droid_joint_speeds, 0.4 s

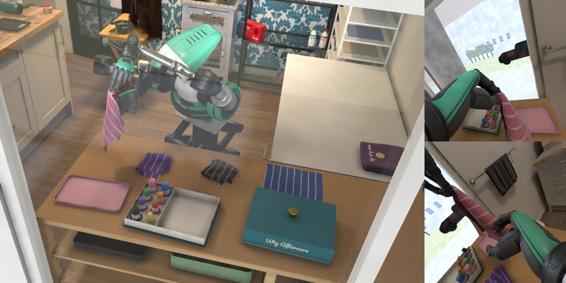R joints 123 46 -82 135 34 -79 160, 551 0 1031, 59 75 -31, 79 -62 0, 40, tips 15 19 124, 24 74 125, 6 74 126, -10 40 66, -21 39 60. L joints 154 7 -91 72 57 -106 98, 632 25 1189, 58 11 -81, -56 -66 -49, 0, tips 15 -39 125, 24 -48 125, 5 -49 126, -10 -43 56, -22 -42 51. Torso joints 89. Base. Camera 1556 1143 1993, -67 -46 -59, -60 79 7

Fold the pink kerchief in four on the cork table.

[0.00, 0.00, 0.00, 0.00, 0.00, 0.00, 0.00, 0.58, 0.000, 0.000, 0.000, 0.000, 0.000, 0.000, 0.000, 0.000, 0.000, 0.000, 0.000, 0.000, 0.000, 0.000, 0.000, 0.00, 0.00, 0.00, 0.00, 0.00, 0.00, 0.00, 1.00, 0.000, 0.000, 0.000, 0.000, 0.000, 0.000, 0.000, 0.000, 0.000, 0.000, 0.000, 0.000, 0.000, 0.000, 0.000, 0.000, 0.000, 0.000, 0.000]
